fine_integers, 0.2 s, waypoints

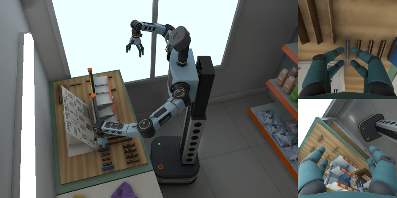R 358 -362 329, 7 12 -99, -86 50 0, 103, tips 18 -60 131, 19 59 131, -19 59 131, -19 -59 131. L 564 318 62, 0 0 -100, -25 97 0, 15, tips 18 16 131, 19 -16 131, -19 -15 131, -19 16 131. Base. Camera 318 1333 1611, -3 -68 -73, -100 2 2
35757,-36150,32892,-15088,26203,1042,10257,1818,-5952,13140,1857,5924,13133,-1857,5893,13132,-1857,-5925,13114,56409,31792,6227,3955,-31147,-7,1548,1835,1600,13136,1857,-1568,13110,-1857,-1541,13112,-1857,1565,13097,0,0,0

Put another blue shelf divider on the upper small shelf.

35728,-36140,32914,-15088,26201,1047,10245,1817,-5985,13152,1857,5935,13163,-1857,5968,13171,-1857,-5961,13104,56409,31792,4427,3964,-31167,-15,1593,1836,1622,13143,1857,-1580,13123,-1857,-1578,13123,-1857,1602,13108,-6,3,-11
